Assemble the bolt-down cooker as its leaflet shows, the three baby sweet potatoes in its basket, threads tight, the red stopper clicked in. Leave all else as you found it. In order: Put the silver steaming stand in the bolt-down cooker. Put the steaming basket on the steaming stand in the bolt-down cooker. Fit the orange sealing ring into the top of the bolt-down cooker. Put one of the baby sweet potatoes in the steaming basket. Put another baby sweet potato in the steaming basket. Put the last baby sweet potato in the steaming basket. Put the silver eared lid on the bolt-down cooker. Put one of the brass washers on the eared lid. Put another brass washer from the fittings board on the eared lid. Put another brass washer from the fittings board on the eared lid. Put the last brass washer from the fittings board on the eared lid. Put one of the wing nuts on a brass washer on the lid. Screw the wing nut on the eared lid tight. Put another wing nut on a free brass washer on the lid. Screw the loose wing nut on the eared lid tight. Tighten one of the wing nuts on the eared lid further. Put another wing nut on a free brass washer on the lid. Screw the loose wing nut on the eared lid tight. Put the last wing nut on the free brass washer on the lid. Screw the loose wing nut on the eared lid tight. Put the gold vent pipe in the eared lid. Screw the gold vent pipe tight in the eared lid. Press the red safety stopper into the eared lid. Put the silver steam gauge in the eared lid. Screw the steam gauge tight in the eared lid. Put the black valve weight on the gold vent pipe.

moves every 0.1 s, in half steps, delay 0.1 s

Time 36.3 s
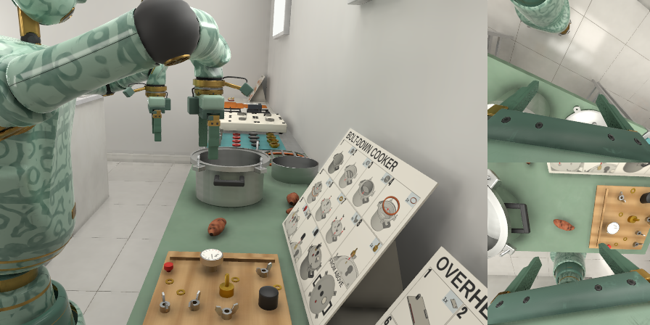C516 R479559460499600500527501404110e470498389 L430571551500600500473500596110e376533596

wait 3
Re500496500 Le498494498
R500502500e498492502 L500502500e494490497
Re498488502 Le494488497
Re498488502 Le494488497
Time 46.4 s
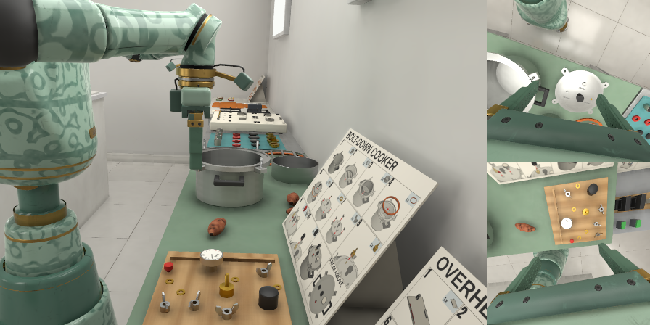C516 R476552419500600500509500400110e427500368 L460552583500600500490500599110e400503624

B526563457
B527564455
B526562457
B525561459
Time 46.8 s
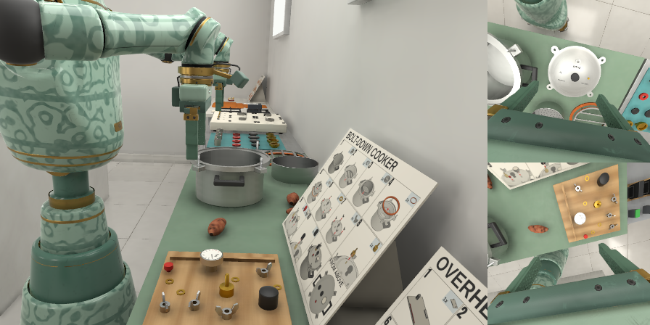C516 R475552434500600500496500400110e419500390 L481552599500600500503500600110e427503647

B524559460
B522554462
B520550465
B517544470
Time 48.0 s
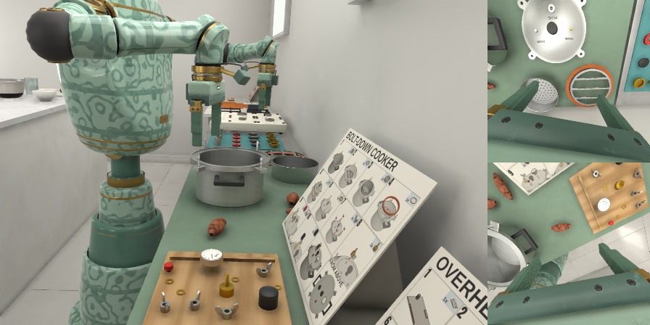C516 R478552459500600500474500404110e413500428 L520552618500600500526500597110e478503677

hold
L518528520
L538558538500502500491
L552576551500516500500
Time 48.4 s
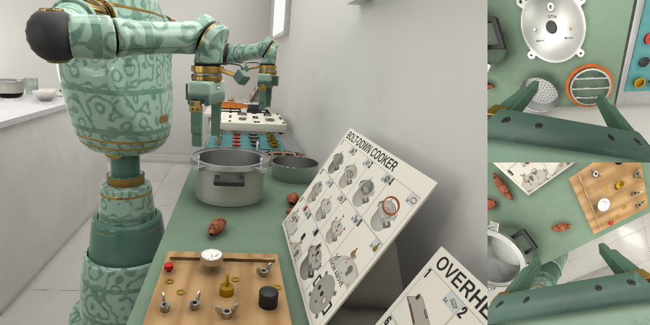C516 R478552459500600500474500403110e413500428 L522555620500600500526500597110e478504677

L559586556500536500466
L554580552500566498500
L547570547500596498460
L545566545500608498464
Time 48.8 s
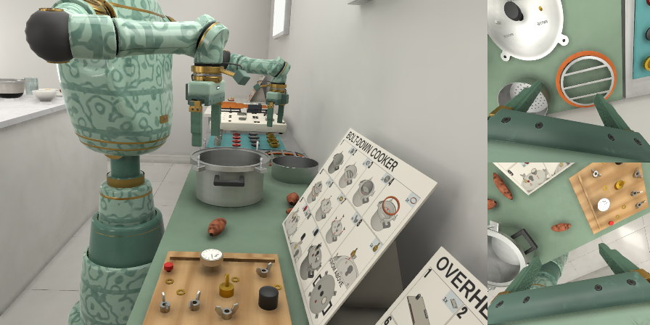C516 R478552459500600500474500403110e413500428 L534572631499600500552501585086e477512675

L545564543500608498460
L541560540500602498500
L534550534500586498500
L520530520500552496500
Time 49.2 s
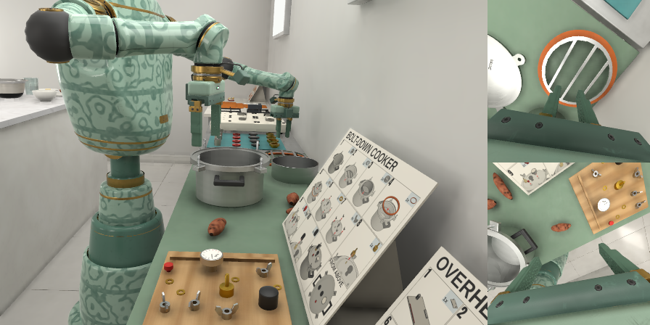C516 R478552459500600500474500403110e413500428 L543585639499600500595502531030e479519669

L507508507500518496500
L500500502
hold
L500504500
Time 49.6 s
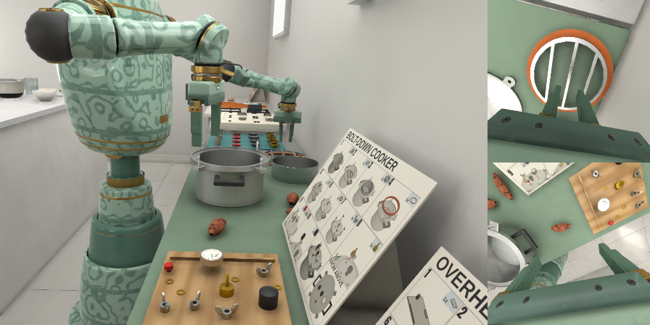C516 R478552459500600500474500403110e413500428 L546590643500600499600500499030e480521667

L498524502502498500500
L498548504502496500500
L498558502
L498558500
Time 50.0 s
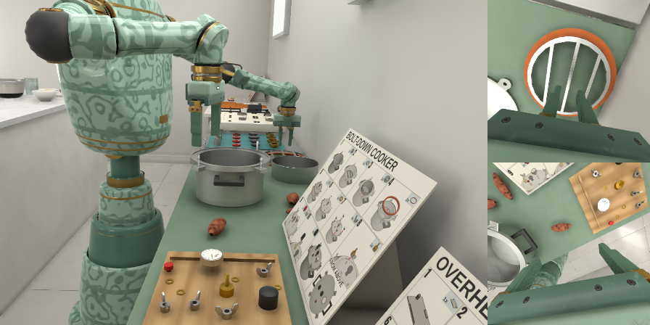C516 R478552459500600500474500403110e413500428 L546596643500600500600500501030e480523665

L498554500
L500546500
L500526500
hold
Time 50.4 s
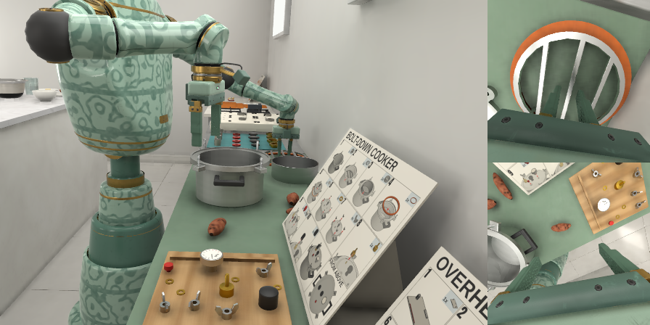C516 R478552459500600500474500403110e413500428 L546608643500600500600500501030e480528660

hold
hold
hold
L500500500500500500470
hold
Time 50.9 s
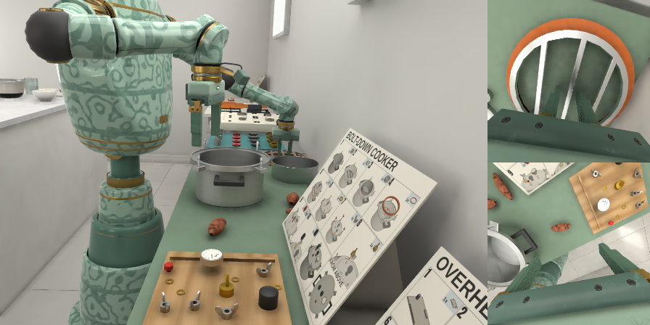C516 R478552459500600500474500403110e413500428 L546609643500600500600500501030e480529659

hold
hold
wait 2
L495462491
L489426477
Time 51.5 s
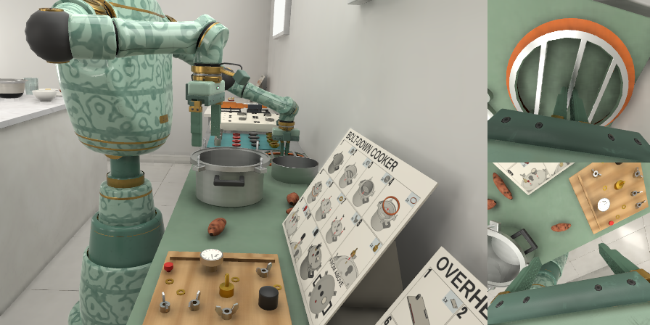C516 R478552459500600500474500403110e413500428 L546609643500600500600500501008e480529659

L477412454
L464414430
L456426412
L453436403
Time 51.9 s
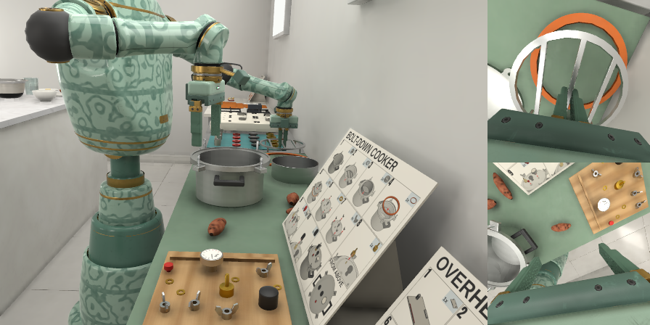C516 R478552459500600500474500404110e413500428 L541592633501600501600499501008e478523667

L453444399
L450444395498500502500
L450446393
L450446397
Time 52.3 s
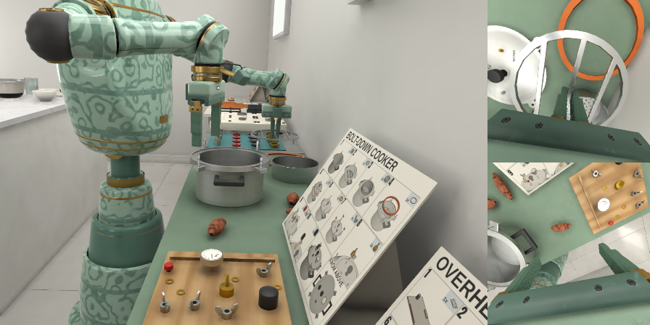C516 R478552459500600500474500403110e413500428 L531580611501600500600499501008e482521665

L450446397
L450448395500500502500
L448458391
L447470389
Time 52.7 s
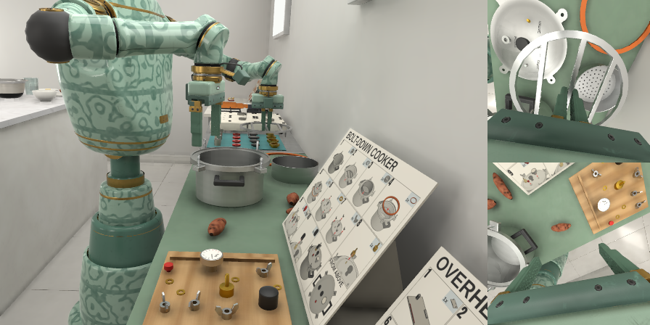C516 R478552459500600500474500403110e413500428 L520568589500600500600500501008e490519654

L445484387
L445494387
L445498387e517508401
L445498387e509508396
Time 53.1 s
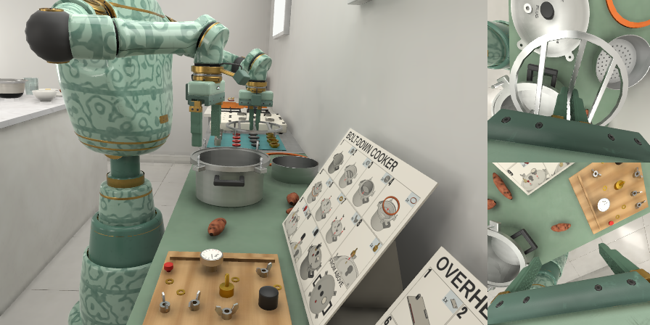C516 R478552459500600500474500403110e413500428 L507565564499600501600501501008e497517635

L445498387e502502393
L446498391e496500394
L454498409e490500411
L466498427
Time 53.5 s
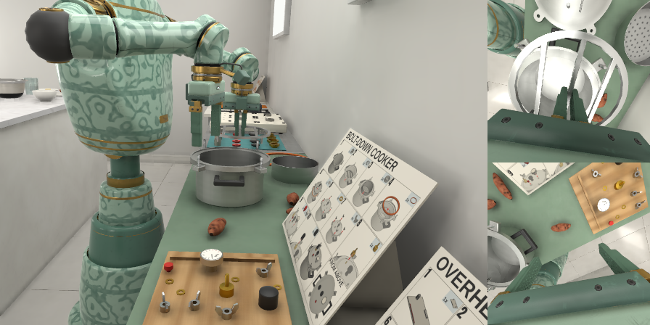C516 R478552459500600500474500403110e413500428 L495565540499600501600501501008e498518611

L481498460
hold
hold
L500498502
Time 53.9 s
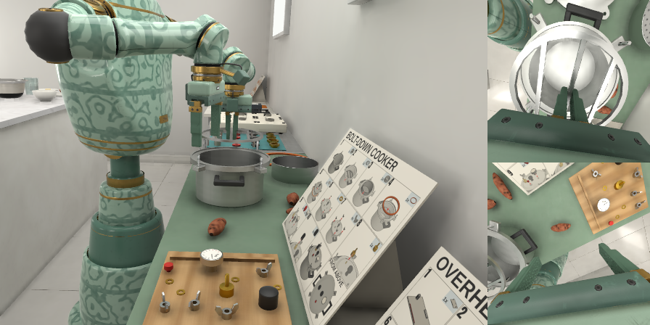C516 R478552459500600500474500403110e413500428 L490565530499600500600501501008e496518602

L498502500
L498520502
L499544506
L499564506
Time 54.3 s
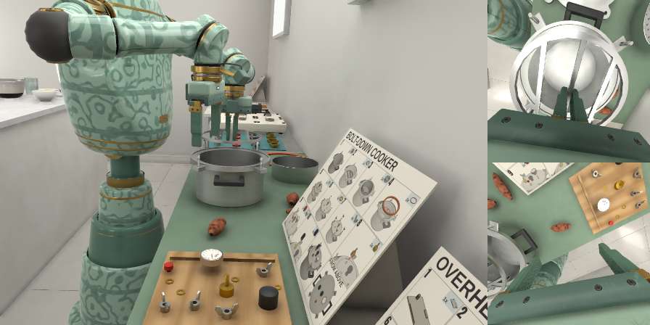C516 R478552459500600500474500403110e413500428 L490567530499600500600501501008e496519602

L498576502
L498582500
L498582500500500498500
L498582502
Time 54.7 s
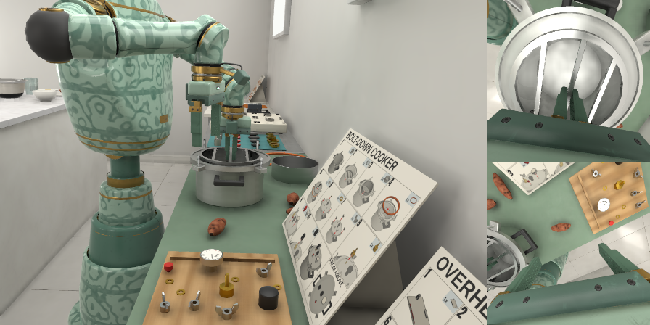C516 R478552459500600500474500403110e413500428 L490584530499600500600501501008e490529603

L500580502
L500570502
L498556500
L498536500
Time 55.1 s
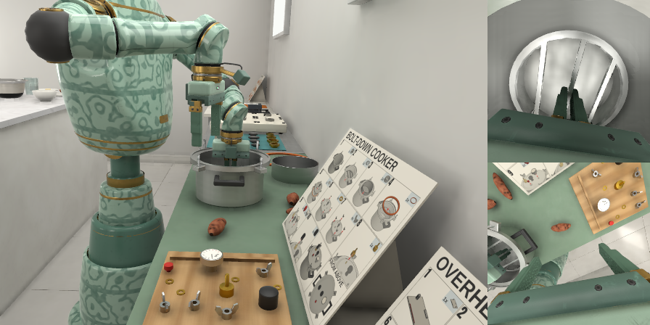C516 R478552459500600500474500403110e413500428 L490601531499600501600501502008e484537602

L500520502
L500508502
L500502500500500500523
hold
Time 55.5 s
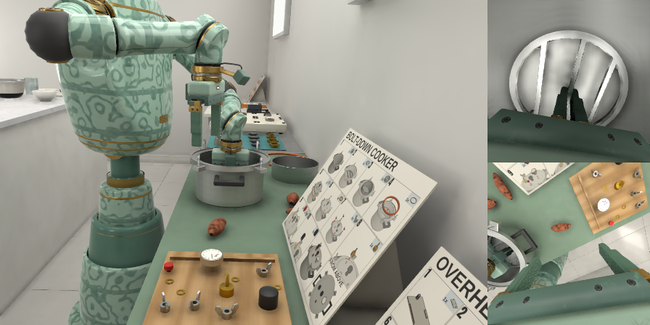C516 R478552459500600500474500403110e413500428 L490607531499600500600501502008e482539601

hold
hold
hold
hold
L498464500
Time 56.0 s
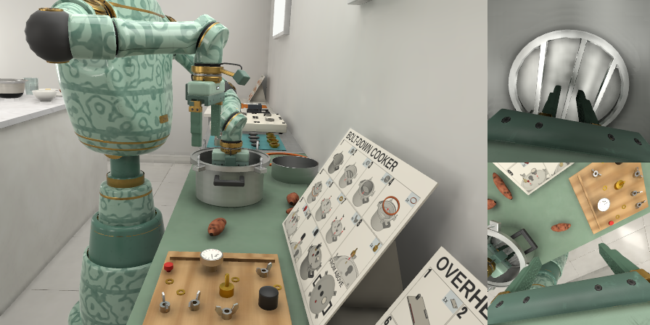C516 R478552459500600500474500403110e413500428 L490607531499600500600501501031e482539601

L498426500
L500400502
L502388502
L507382507
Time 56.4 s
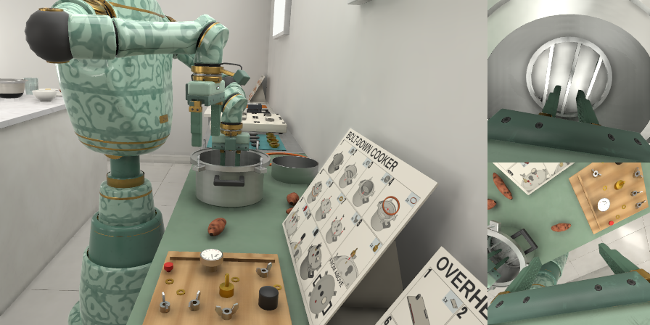C516 R478552459500600500474500403110e413500428 L490590531500600500600500501031e487534603

L515392523e540444518
L532422553e533458547
L551452583e526470576
L561468598e518476591
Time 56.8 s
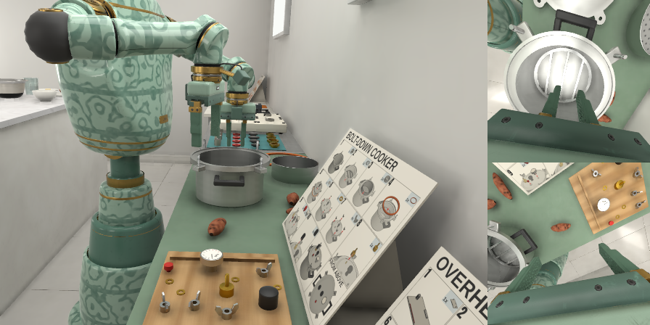C516 R478552458500600500474500403110e413500428 L496571539500600500600500501031e495523609

L563478600e508484590
L563496600e496496589
L559518596e485508580
L559540592502504500500e476522571
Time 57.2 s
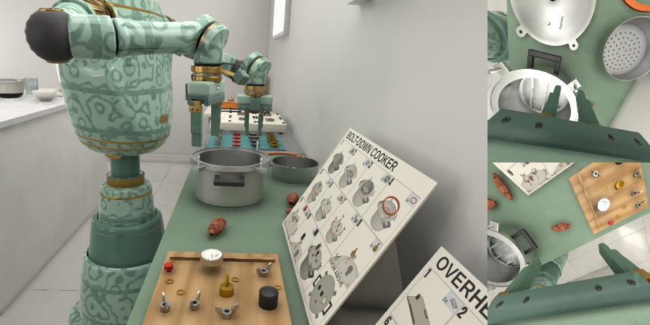C516 R478552459500600500474500403110e413500428 L510568560500600500600500501031e497520629

L556558590502510498500
L554564587500522496500
L553560583499532494500
L544552570499530494500
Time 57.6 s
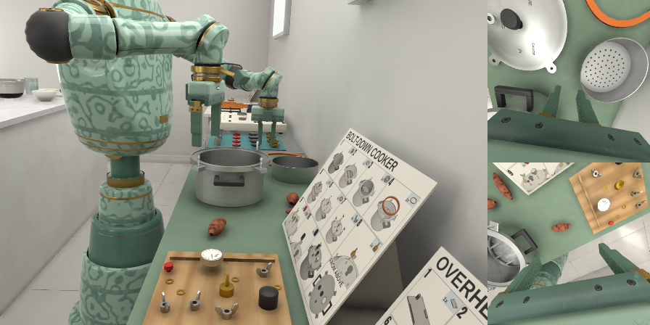C516 R478552459500600500474500403110e413500428 L521579577501600500600499492031e491526643

L534540555499522494500
L519520530500512496500
L505506509
hold
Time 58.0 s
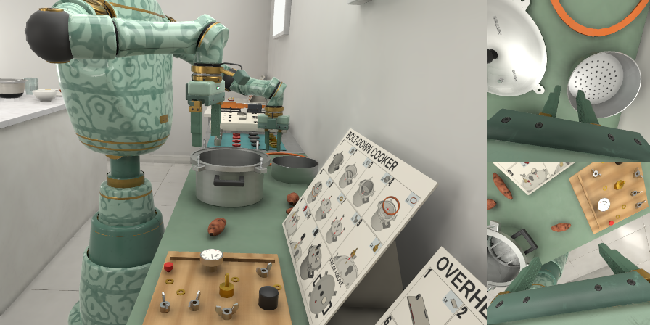C516 R478552459500600500474500403110e413500428 L528588589504600499597496475031e486529649

hold
L500530504
L503560506
L500568504
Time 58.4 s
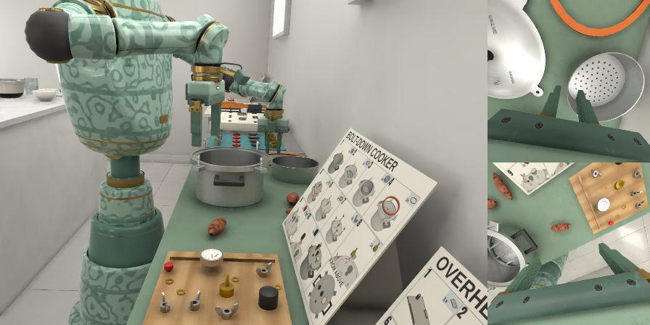C516 R478552459500600500474500403110e413500428 L529592589504600499597496475031e486530649

L500558502
L498534500
L498510500
hold
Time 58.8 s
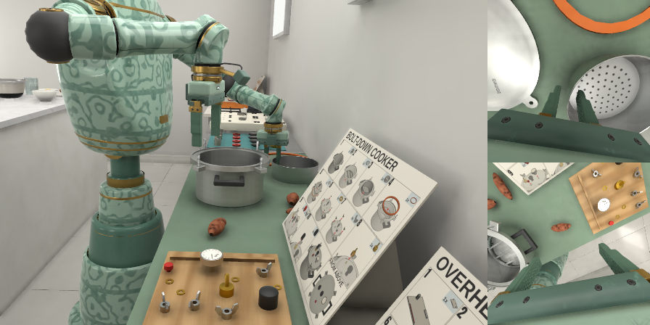C516 R478552459500600500474500403110e413500428 L529602589504600499597496475031e483535646

hold
L500500502500502500470
hold
hold
hold
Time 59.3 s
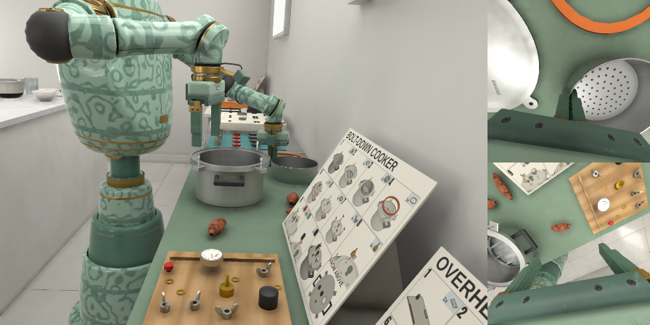C516 R478552459500600500474500403110e413500428 L529602590504600499597496475003e483535647

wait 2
L496460502500516500500
L492418505500536500500
L493390509498564498500
L493376511498590500500
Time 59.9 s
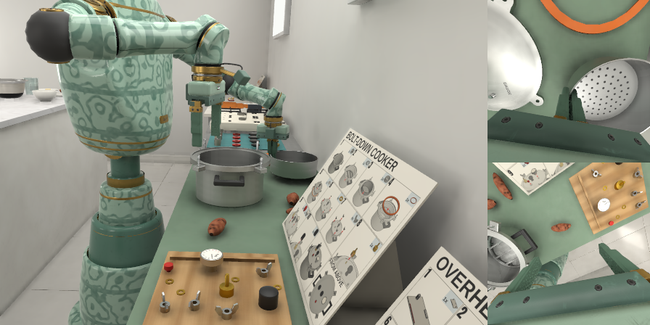C516 R478552459500600500474500403110e413500428 L528597590503600499594496466003e484531650

L500372504500600500500
L507376491500602500500
L503400470500600500500
L488432447500588498500e526484461
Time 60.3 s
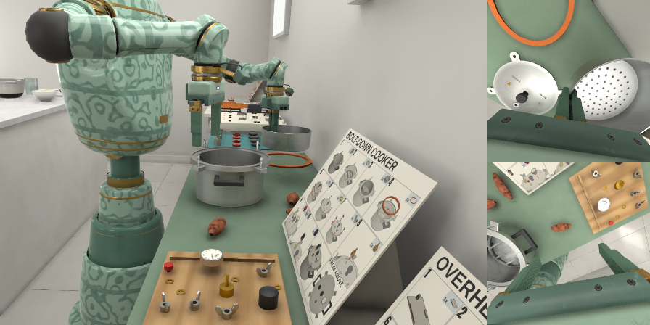C516 R478552459500600500474500403110e413500428 L528571592502600496551496414003e489519654

L454464427500554498500
L422488414498518498500
L410496411
L405496408
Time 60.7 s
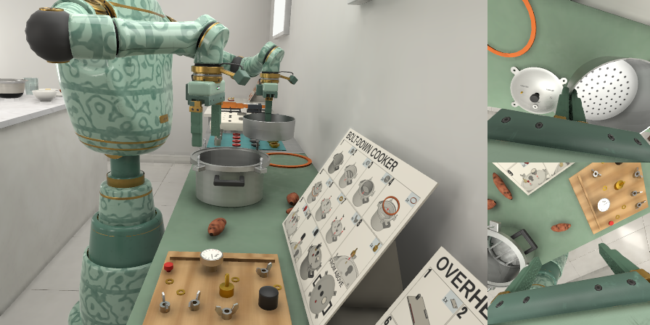C516 R478552459500600500474500403110e413500428 L519559577501600497501497400003e494517645

L405498408
L410500413e514508424
L423500426e506510429
L439500442
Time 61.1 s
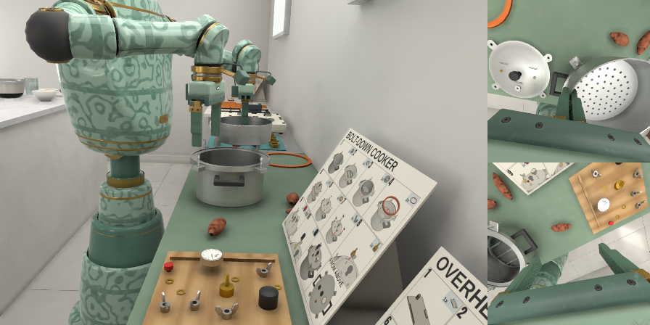C516 R478552459500600500474500403110e413500428 L498559557501600497501497400003e498517630

L468500469
L489500491
hold
hold
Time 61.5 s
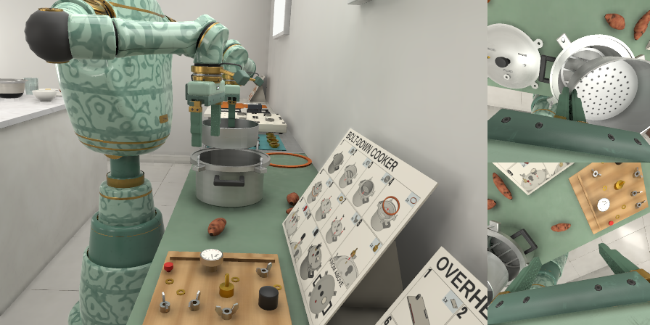C516 R478552459500600500474500403110e413500428 L490559549500600496501496400003e499518622

L504518500500500502500
L508540497
L506556497
L502564500
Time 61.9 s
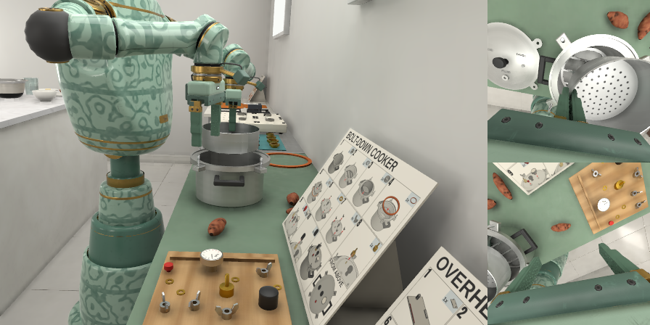C516 R478552459500600500474500403110e413500428 L491564549499600497501497400003e497521622

L498568502
L498568502e466554506
L500568502
L500566502
